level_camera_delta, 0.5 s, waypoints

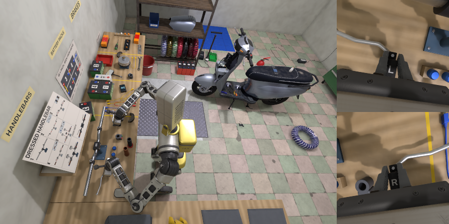R -300 1275 689, -39 92 -1, -8 -2 100, 21. L -297 1275 303, -39 92 -3, -2 2 100, 21. Base. Camera 1353, 10 83 55, 99 -12 0

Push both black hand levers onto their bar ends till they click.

R489402622499503510479 L486391352496506509479 B500500500
